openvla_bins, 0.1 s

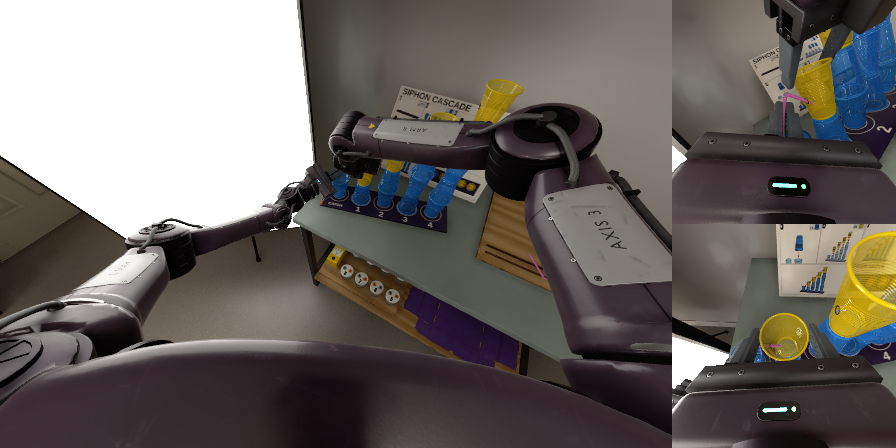R 96 -192 710, 30 -21 93, 92 32 -23, 69. L 26 -187 747, 80 -54 26, 56 83 3, 3. Base. Camera 1418, 0 -56 -83

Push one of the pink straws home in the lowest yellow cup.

128 128 128 128 128 128 158 131 130 130 128 128 128 1 128 128 128
